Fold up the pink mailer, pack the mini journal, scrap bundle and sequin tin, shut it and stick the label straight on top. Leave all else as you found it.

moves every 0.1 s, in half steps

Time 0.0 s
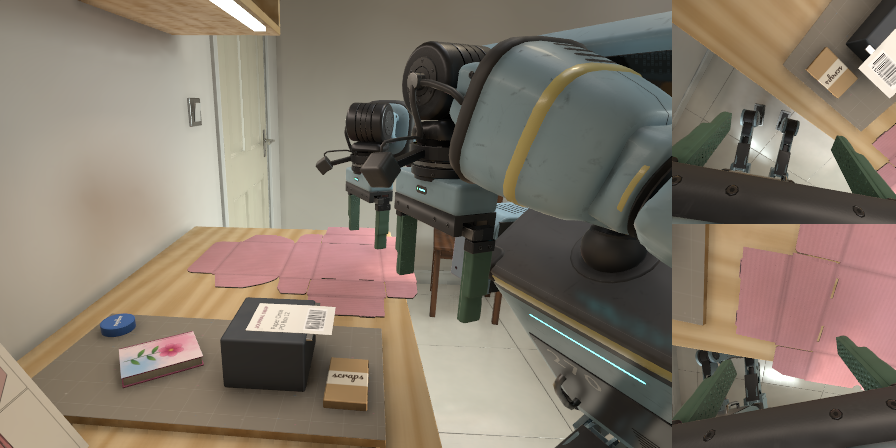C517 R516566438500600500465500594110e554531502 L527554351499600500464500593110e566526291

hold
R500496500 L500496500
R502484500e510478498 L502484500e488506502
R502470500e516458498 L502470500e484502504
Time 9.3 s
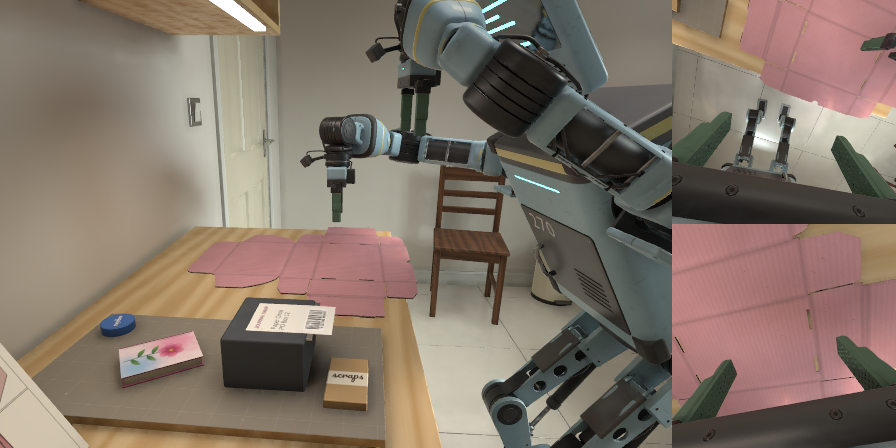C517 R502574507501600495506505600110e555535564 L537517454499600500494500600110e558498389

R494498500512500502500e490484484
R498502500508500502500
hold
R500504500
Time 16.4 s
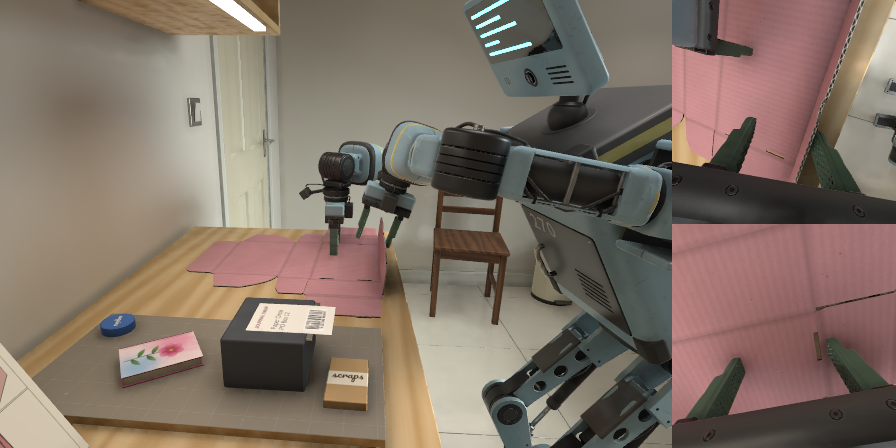C517 R501596507500600501507499600090e554543563 L522582475469595502595531493060e549524398

L430528503500500480500
L444538503498500482500e499530528
L462536501498500488500e499522526
Le500510512
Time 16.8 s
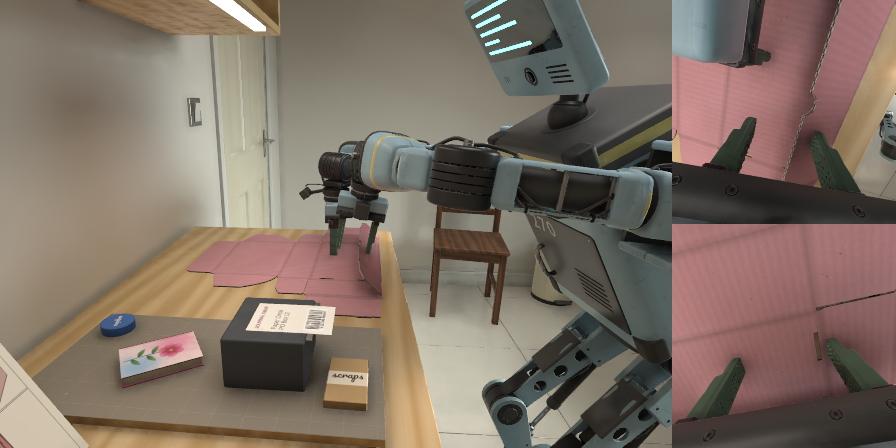C517 R501596507500600501507499600090e554543563 L511587475482598502598518493060e549530403

L494510500500498500500
hold
hold
L516476486498502496494
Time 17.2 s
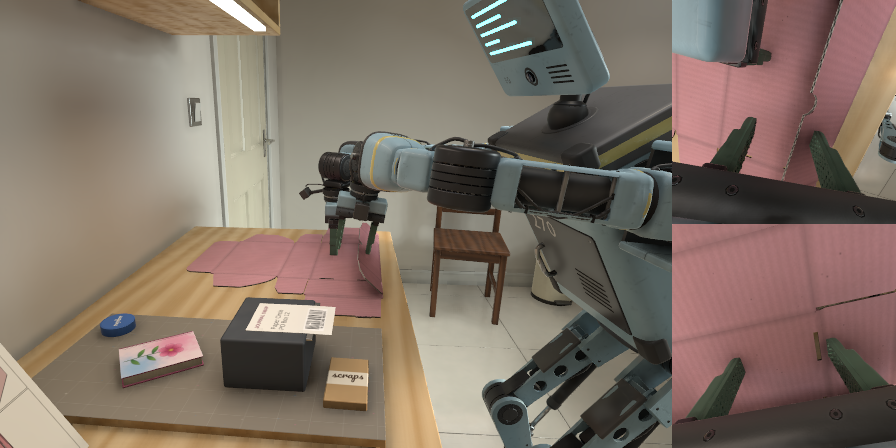C517 R501596507500600501507499600090e554543563 L512587475484599502598517494060e549530403

L537446471498502492488
L547436455498502492500
Re502510502 L551446445498502490492e503466436
L551466431500502490500e503476426
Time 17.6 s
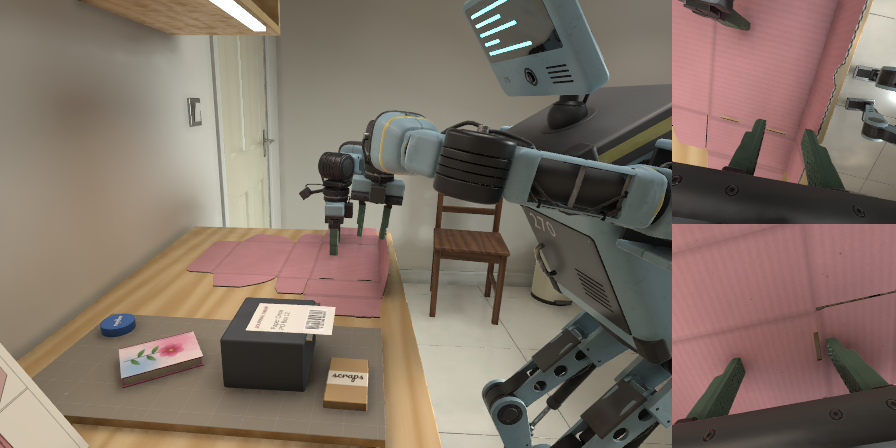C517 R501596507500600501507499600090e554543563 L522575465490600501599510492040e549524393

L552486421498500490492e508488414
L550496415498500490500e512496410
L550500415498500490493
L550496415498500492500
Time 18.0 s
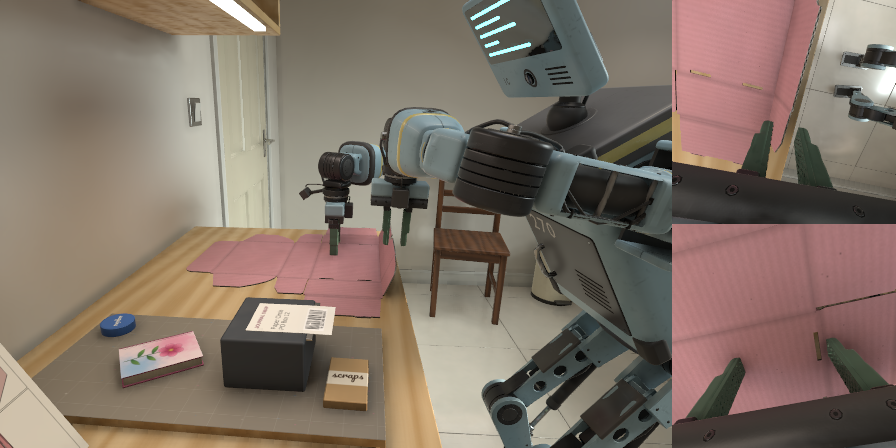C517 R501596507500600501507499600090e554543563 L533574447496600501600504492025e551523374

L548504421498500492500
L529540449500500498500
Re502506502 L506576482500500504500e502532476
L484584500500500512500
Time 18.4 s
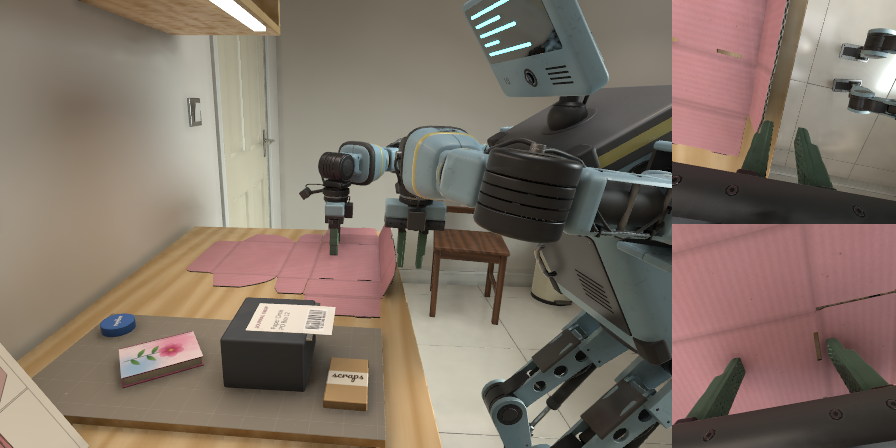C517 R501596507500600501507499600090e554543563 L538584438496600501600504492025e554527363

L468572503500500520508
L454552505502500522500
L448534509502500520522
L454534515
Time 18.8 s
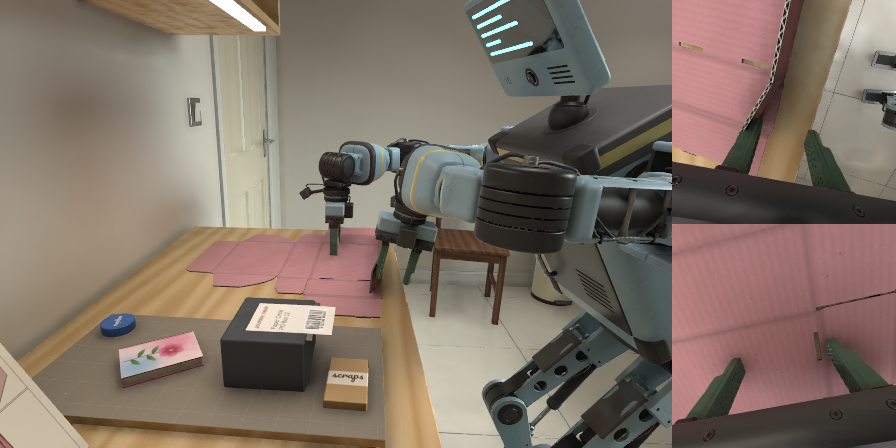C517 R501596507499600501507499600090e554543563 L529591440479598503597521492053e553531363

L464532521496500492527
L471506537498500484500
L481494550498500480513
L489492558498500480500
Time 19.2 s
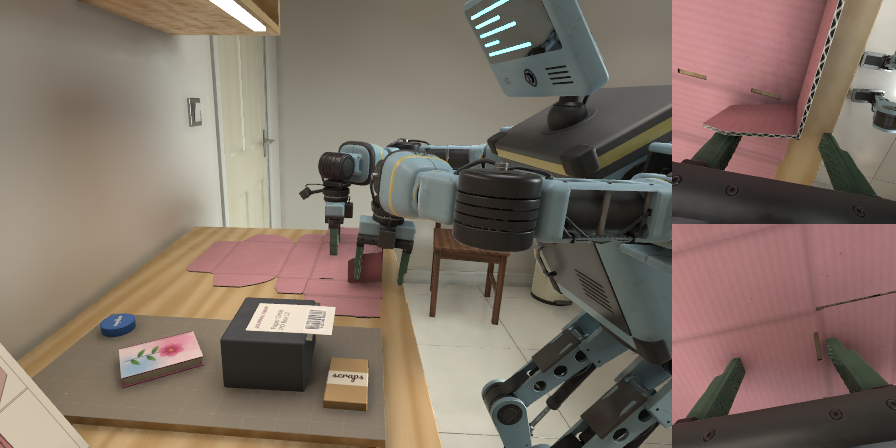C517 R501596507500600501507499600090e554543563 L524593448491600501599509492080e550534372

L495492560498500484490e489496564
L499492554498500488500e493494556
L501492548500500492481e495494548
L503494542500500494500
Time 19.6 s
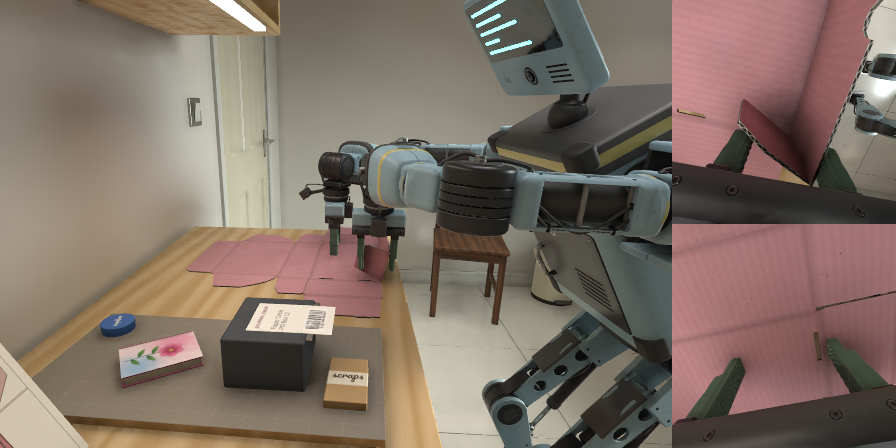C517 R501596507500600501507499600090e554542563 L524592459499600500600501493053e548533385

L503494538500500498476
L505496534
L507498530500500500469
L508500524
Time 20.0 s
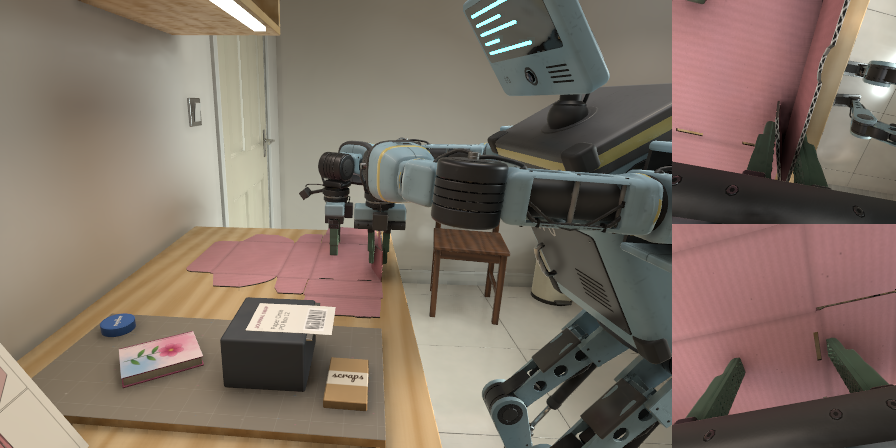C517 R501596507500600501507499600090e554543563 L526591466500600499600500492012e548533392

L506500518
L502502514502500500500
hold
L498502510502502500497
hold
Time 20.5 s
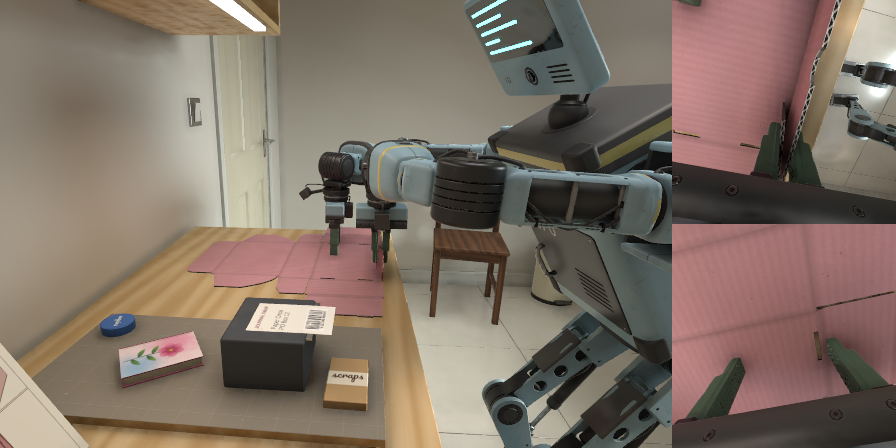C517 R501596507500600501505499600090e554543563 L526591466500600499600500493011e548533393

hold
R492494510492502500481
R482468524484502500462
R471444537478502502500 L498498502506502500500
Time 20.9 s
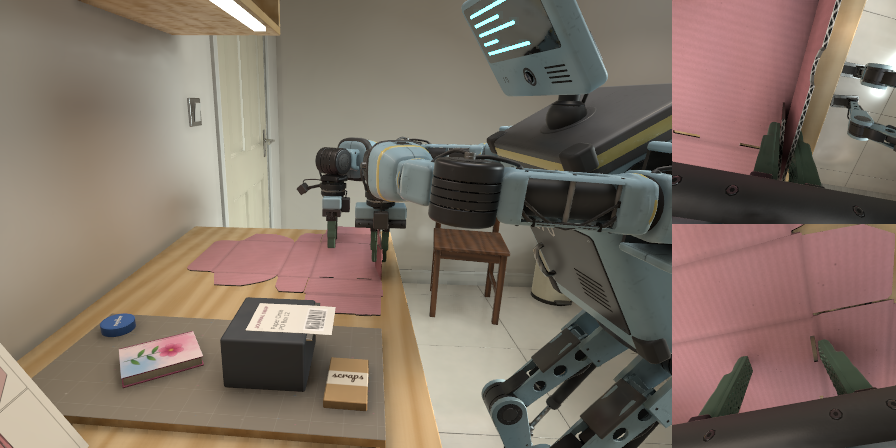C517 R498592511500600494506506600066e555542565 L526591468500600500600500492011e548533394

R467436543476502502500 L500496496512500500500
R461450555474502501500 L500494494516500500500
R453466567474500501500 L498494494514500498500
R451478575472500501500 L498496498510500498500
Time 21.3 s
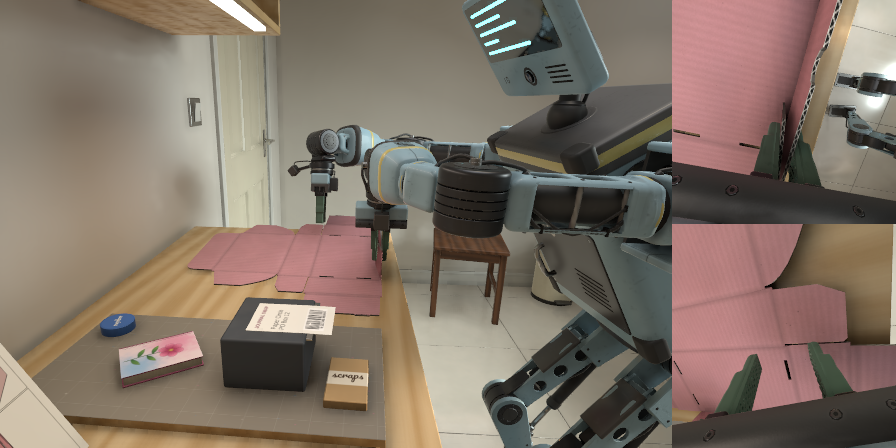C517 R491583521499597477506523597052e559541570 L526589467500600509600501492010e548535388

R451484573472500501500
R459504563476500504500
R469528547480500504500
R484552526486500502500e502522500
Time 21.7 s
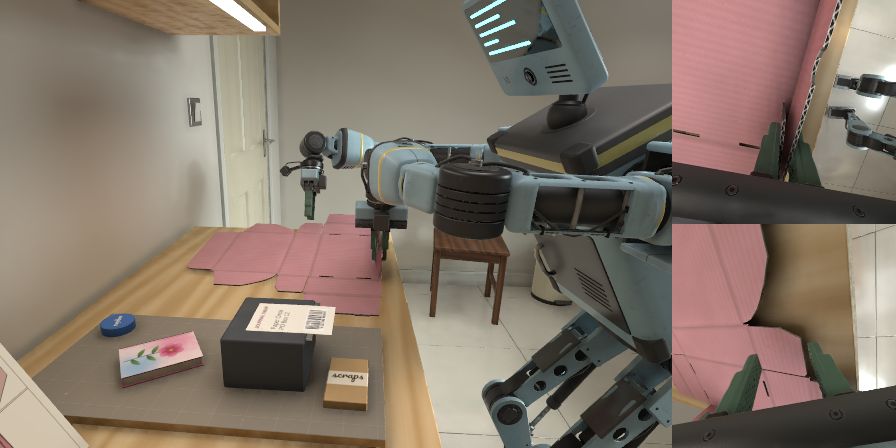C517 R482585536497591458506543590052e559543570 L526589467500599510600501493010e548535387

R494558504490500500500e502520500 L500502500
R498538478e498516496
R497506456
R497478456510500500500
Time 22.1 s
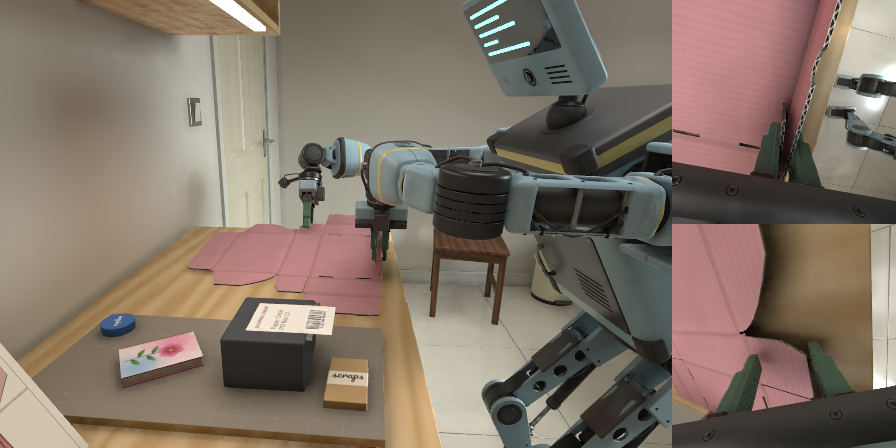C517 R481591530498590456506544589053e558546569 L526589467500600510600500493010e548535387

R499462470522500500492
R501468470530500499500 L502502504498502500500
R499482468532500495485 L502504506494502500500
R497496470534500493500 L500506506492502500500
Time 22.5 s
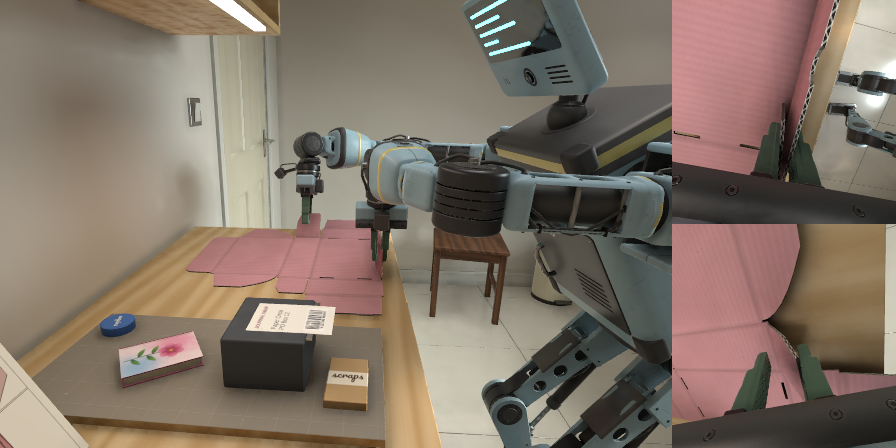C517 R481585524500597476507524597031e554541564 L526590467500600506600500493011e548535389

R493502474534498489485 L500506504492502500500
R490504478532498485500 L500504504492502500500
R490504482530498485500 L502504502494502500500
R494502490520500490500
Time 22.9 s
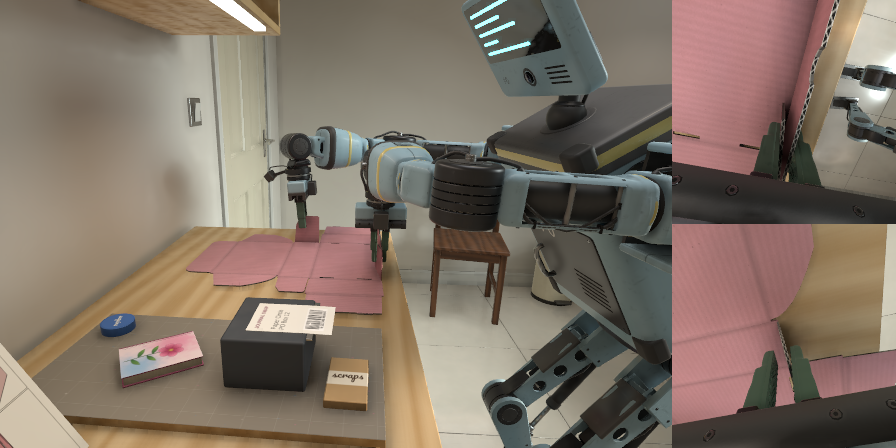C517 R479586520510599498507501600016e547537549 L526591467500600501600500493011e548534393

L500502500498502500500
hold
R500500500500500500484
hold
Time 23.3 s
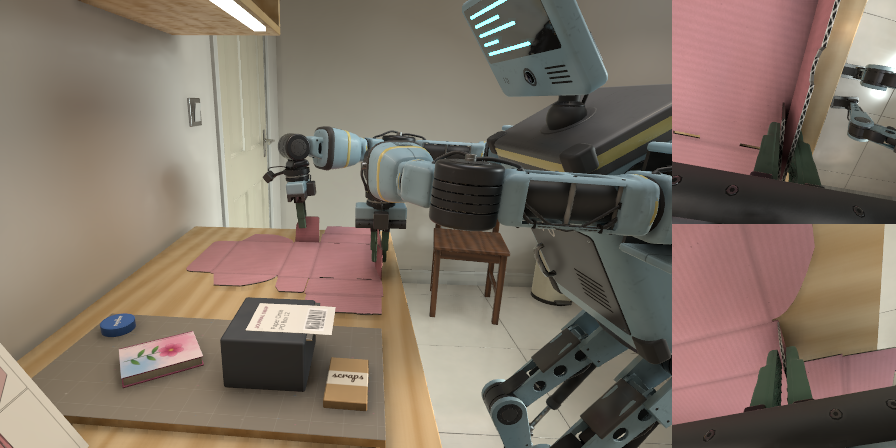C517 R479586520511599500507499600003e546537546 L526591468500600500600500493011e548534393

hold
hold
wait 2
R506496500500500514507
R512490500501500528500e533494575
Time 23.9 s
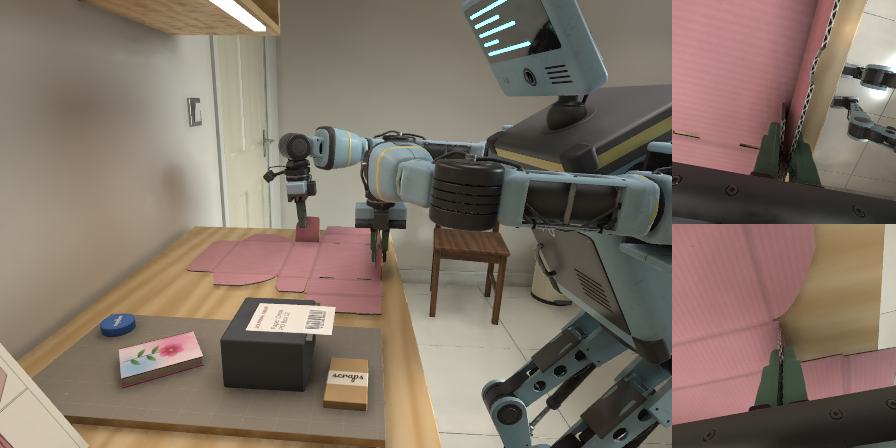C517 R479585520507600500507499600002e547537549 L526591467500600500600500493011e548534394

R518488500501500536500e538492583
R520488498501498538500
R520488496501498538500
R522490496501498538500
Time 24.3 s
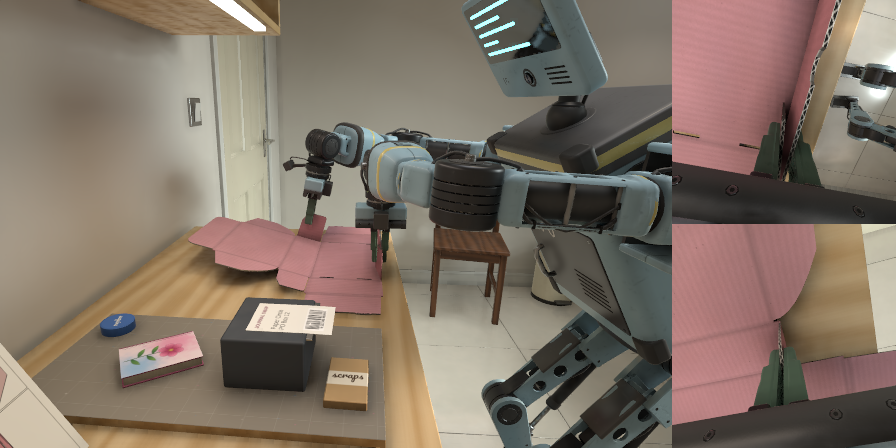C517 R483583520479598502507499600003e555536565 L526591467500600500600500493011e548534394

R530494495501498534500
R540498493499498526500
R548504491500498514500
R556510489498496502500
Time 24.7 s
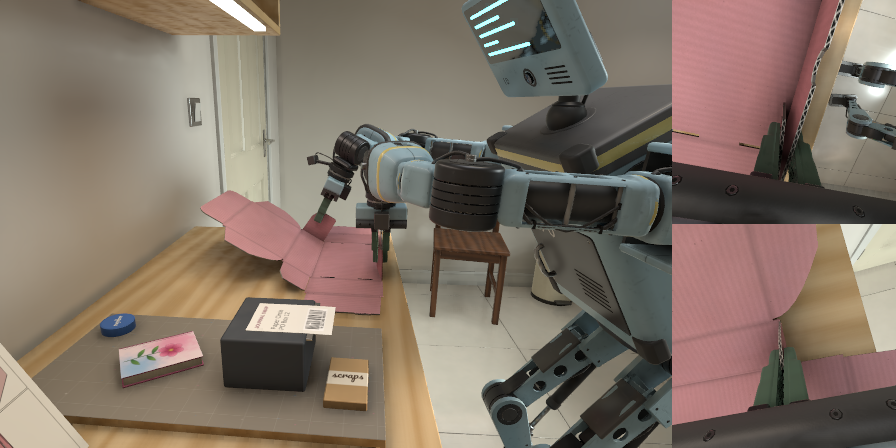C517 R490581520458591505509499600003e563537575 L527591467501600500600499492010e548534393

R556520487
R554528489e516504514
R550538489e514506512
R546544489
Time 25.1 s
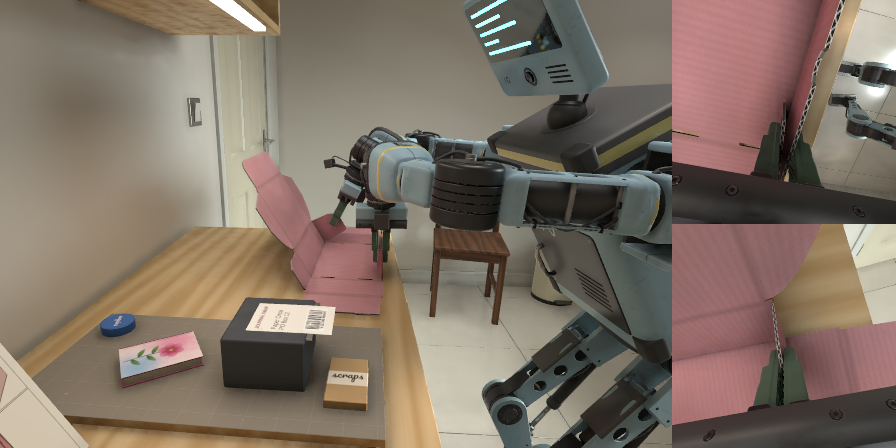C517 R499583519457590505509499600003e568538580 L527591467501600500600499492010e548534394

R538550491
R528550493 L496502506
R514540500498492494500 L498502516500496502500
R498526510498486494500 L501502528500490502500
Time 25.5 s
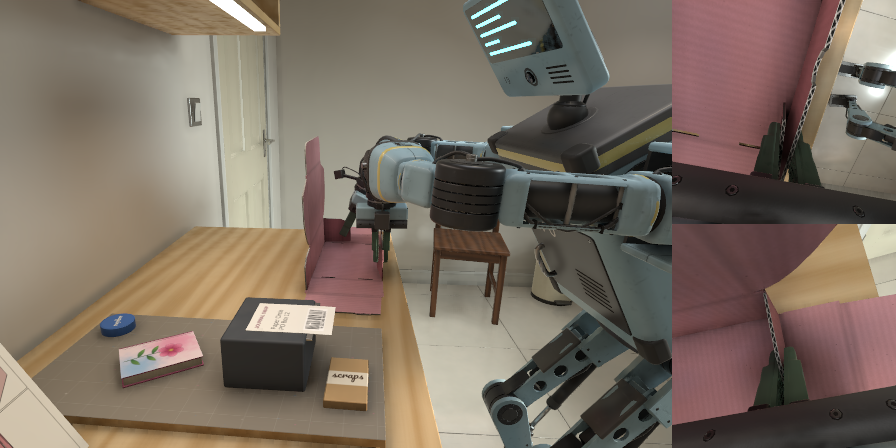C517 R506591519457590504507499600003e570541582 L527591468501600500600499494011e548534394

R488514516498482494500 L505502538500486502500e503492528
R486510518498482496500 L507500540502486502507
R492510512498488498500 L503500528502490502500
R498514502
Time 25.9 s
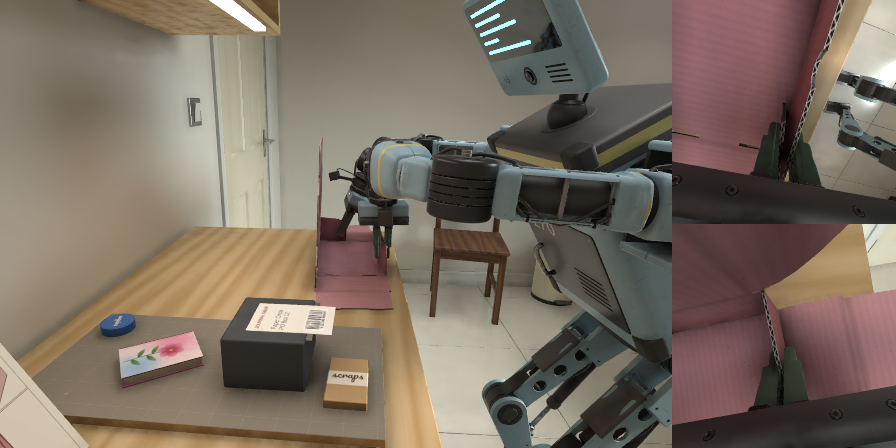C517 R503592523459591499498500600003e573541584 L529591474501600499600499502011e548533400

R500516498
hold
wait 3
R500520498500498498504 L496500504502500502504
R500522498 L496500504502500502510
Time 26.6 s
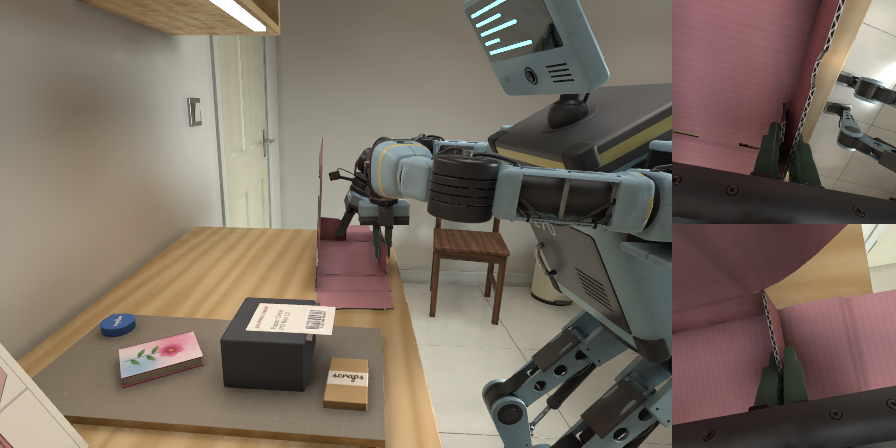C517 R503592523458591500498499600003e573541584 L529591474500600499600500503012e548533400

R500524498
hold
L498500502500500500497
hold
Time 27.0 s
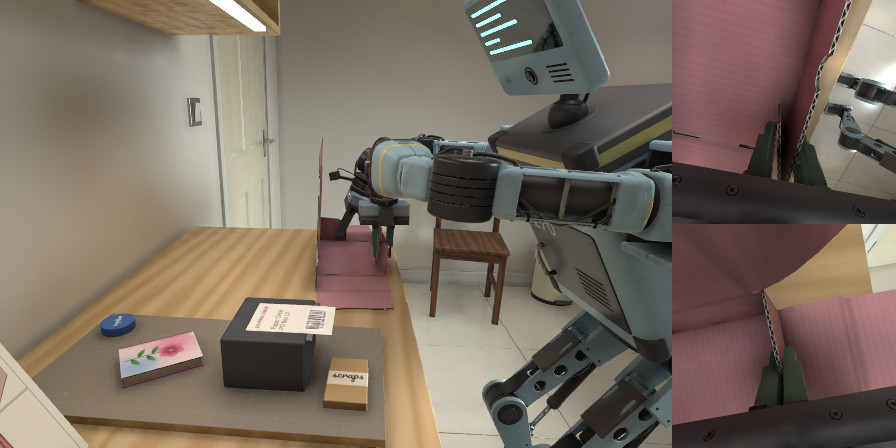C517 R503592523458591500498499600003e573541584 L529591474500600500600500502018e548533400

hold
L496498502502498500523
L494482502506492498500
L492464502510486498529
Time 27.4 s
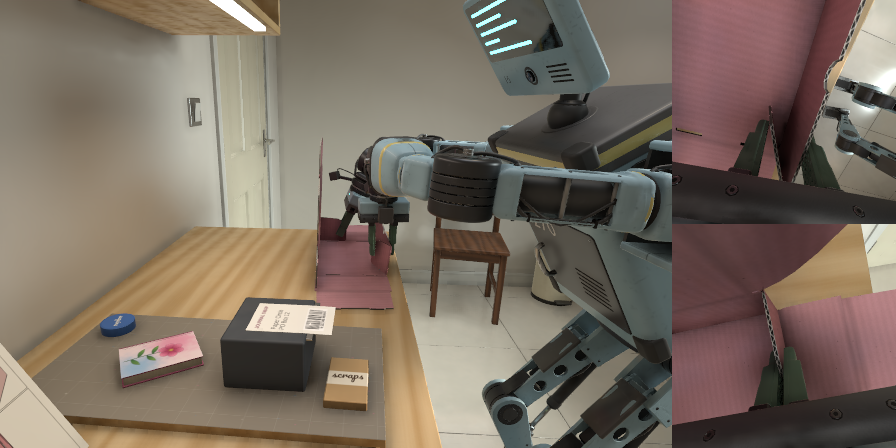C517 R503592523458591500498499600003e573541584 L528588475500600503600500506041e548533400

L486448494516484498500
L482442484520484498496
L473448465524480498500
L463462449526478499494e504500416
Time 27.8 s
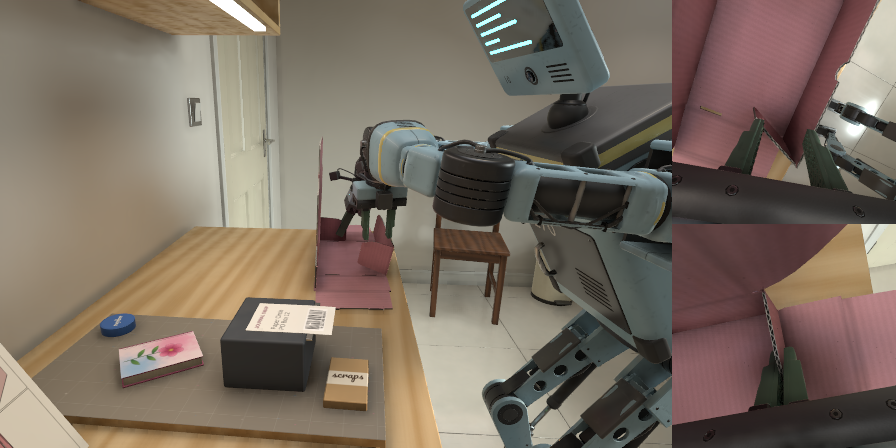C517 R503592523458591500498499600003e573541584 L524577470499598518598497520040e548530389

L455482433528476497494e510514400
L451496425528474497494e516524398
L448504419526472497494
L448506421526474497494
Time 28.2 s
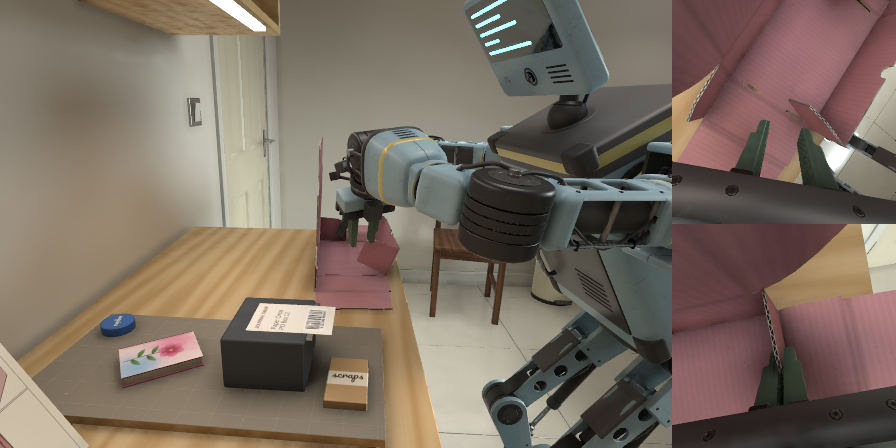C517 R503592523458591500498499600003e573541584 L514576453496593537592489537028e551535368

L445514427526474497494
L443522433526472495494
L437536443526472495494
L433546453526472495494e519544468
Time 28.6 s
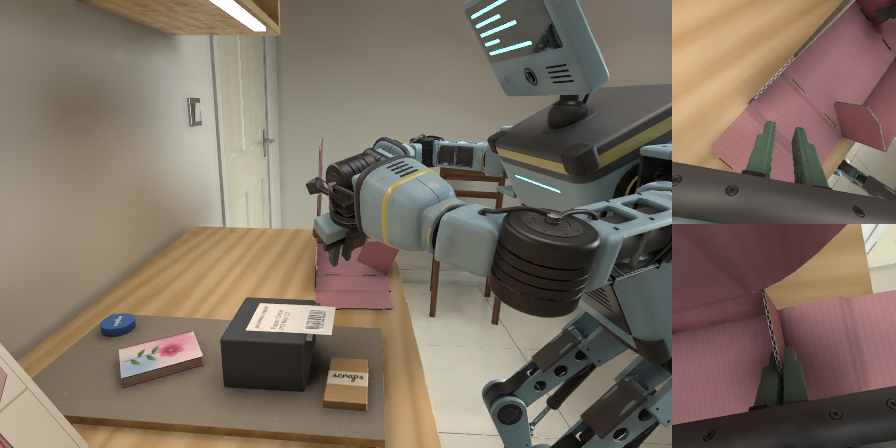C517 R503592523458591500498499600003e573541584 L501581440490584554583477552016e557544354

L429550465526472493494e512540484
L424548479526474493494
L424540505526476493500
L431530527524478492497
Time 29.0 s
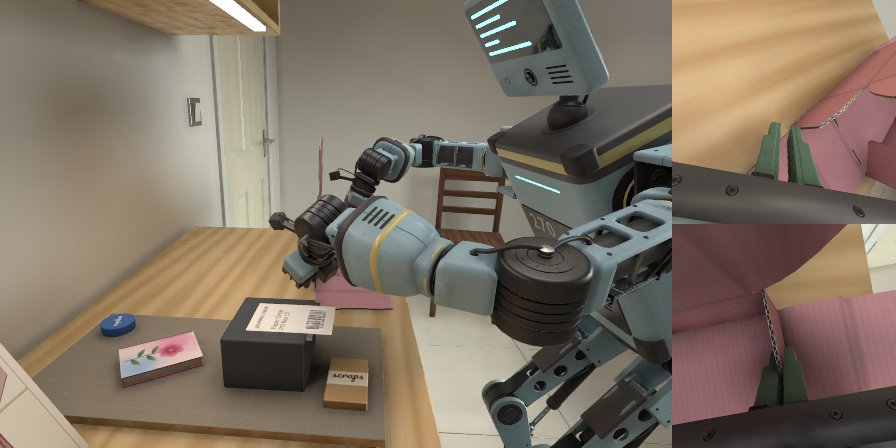C517 R503592523458591500498499600003e573541584 L488590436484574565572464560010e558553355

L459520545516482492500
L493512554508486494497
L531506543498484496500
L557502527490478496500e511478466
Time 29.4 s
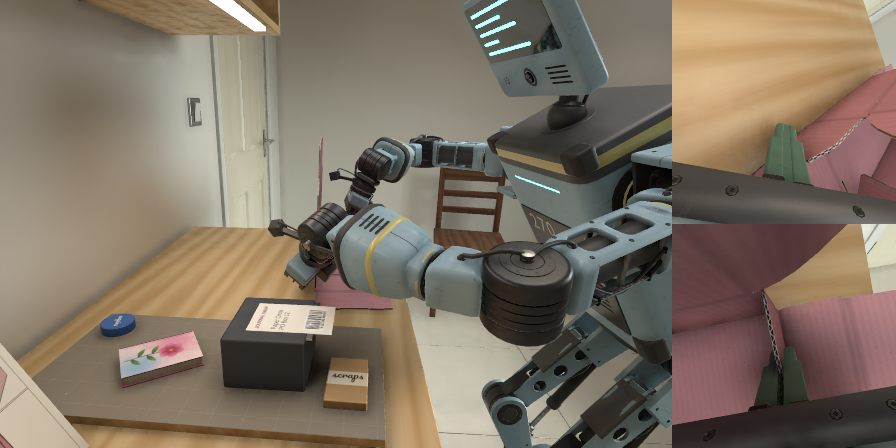C517 R503592523458591500498499600003e573541584 L487593446477571566560457567000e556556360

L564500517482474494500e507460468
L562500525478472492500e494454494
L549500537476472492500
L541500545476470492500
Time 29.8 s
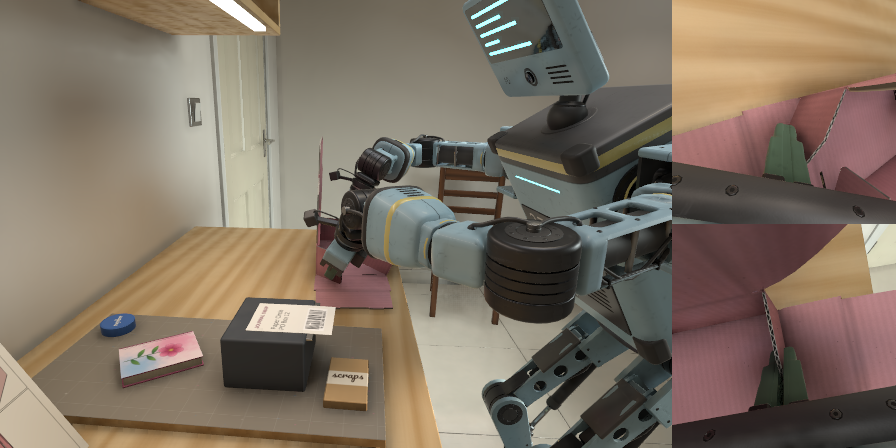C517 R503592523458591500498499600003e573541584 L500592451470582549543466584000e556548357

L533502551478468492500
L523502556480468494500
L509502564482466496500
L497500570486466500500
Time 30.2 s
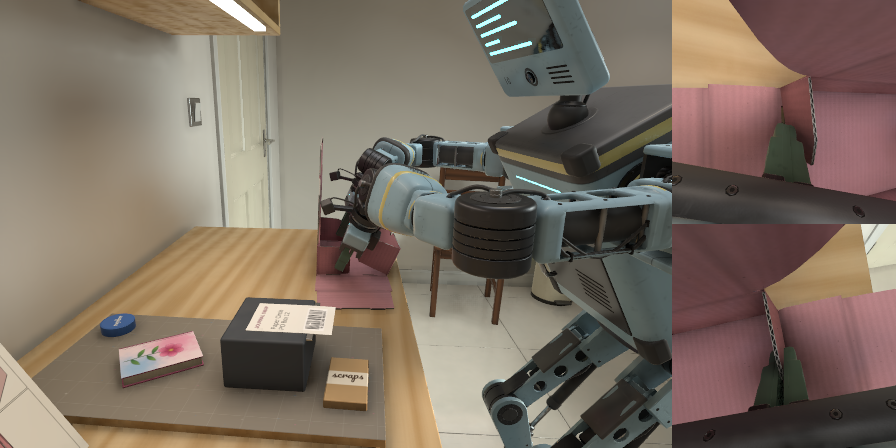C517 R503592523457590500498499600003e573541584 L504592461464588531522476594000e550542372

R500522498498496494500 L483502566490470502500
L471502545494474502500
L465502533496478502500
L465502529496482502500e499490558
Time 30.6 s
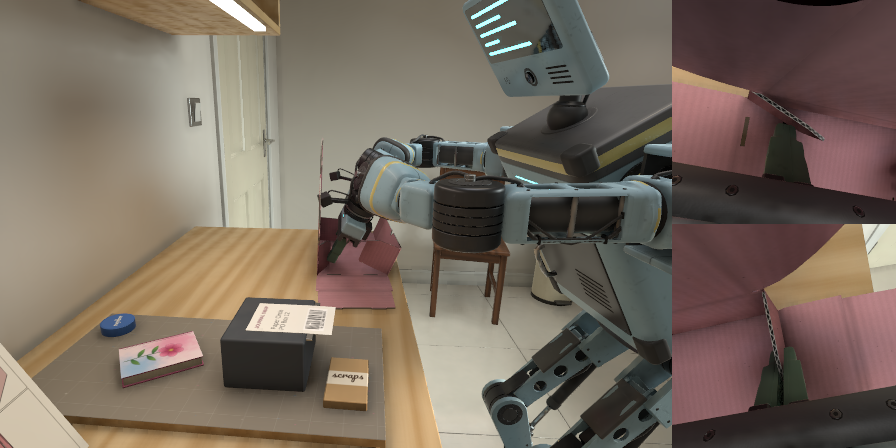C517 R503592523457591499498500600003e573541584 L498592473457589517502482598000e548541390

L478502518498490502500
L492500506
hold
hold
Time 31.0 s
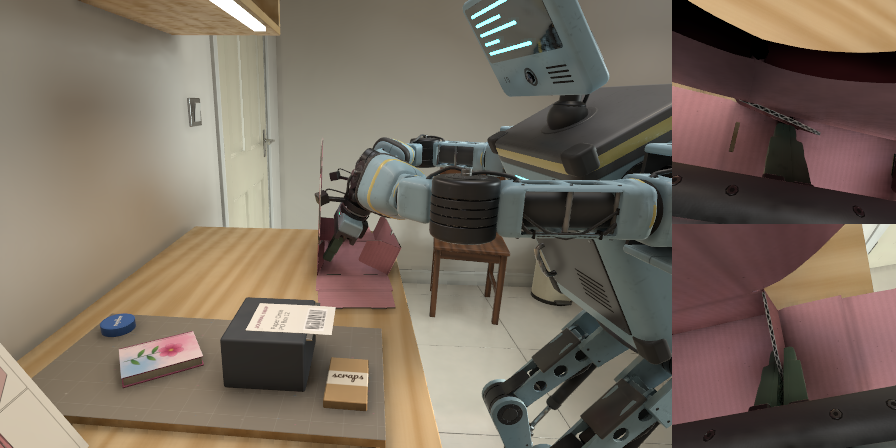C517 R503592523457591499498500600003e573541584 L496592474456588515499483598000e548539395

L498496502498502500512
L508472504492514498500
L520446508486526498524
L528434511482532498500
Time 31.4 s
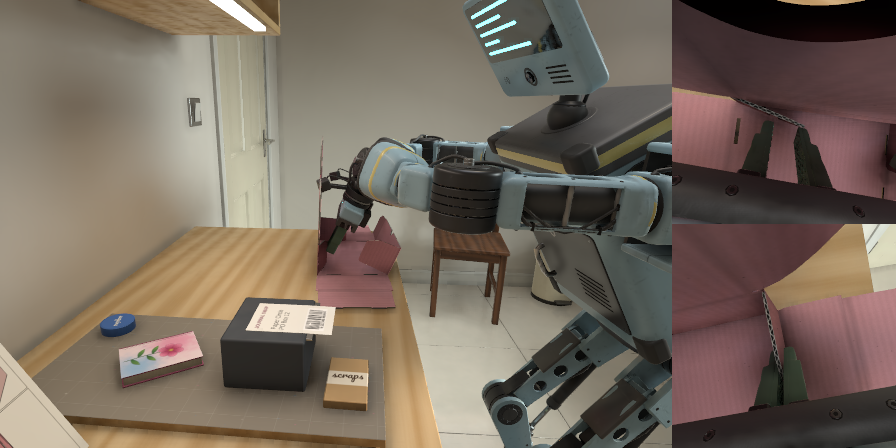C517 R503592523457591499498500600003e573541584 L499584475458590514511490599024e548536395

L528436509480534498511
L528450503480534498500
L528466497480532500508e504464502
L528480493480532502500
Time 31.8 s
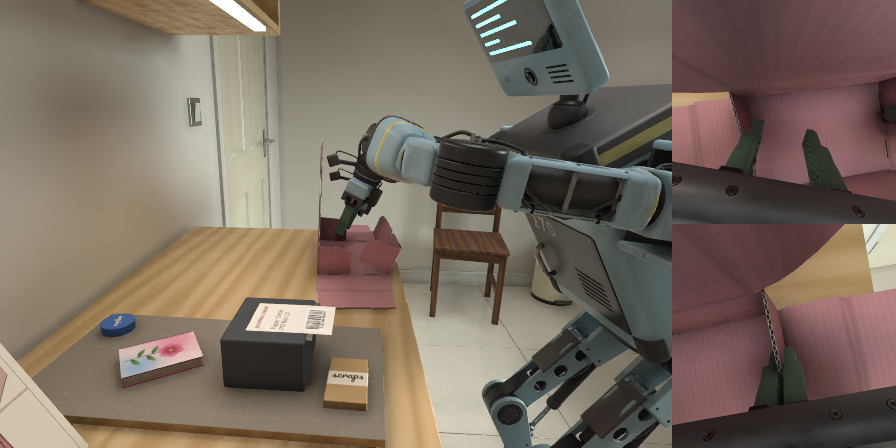C517 R503592523457591499498500600003e573541584 L506574476462592510535504594043e548527397

L528490489482532504509
L528496487482532504500
L528498487482534504509
L528498487482534502500
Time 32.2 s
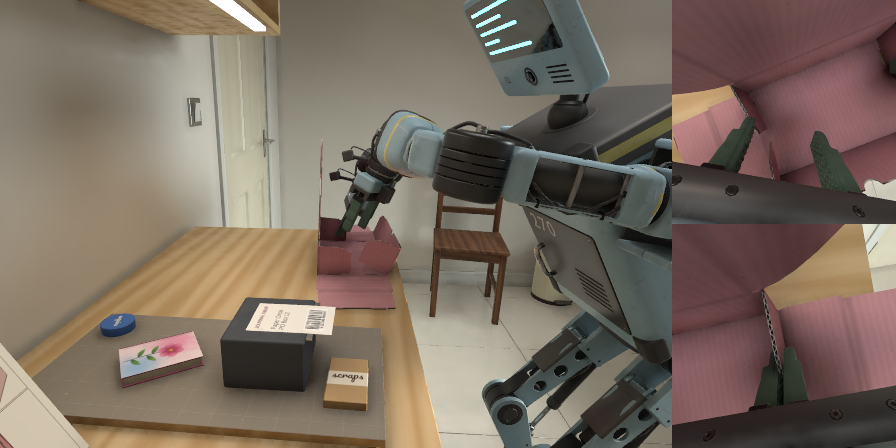C517 R503592523457591499498500600003e573541584 L512573473461592507557518580061e549524394

L528498487482532502508
L528498487480532504500
L528498487480532506509e504480494
L528498487482532504500e504480492
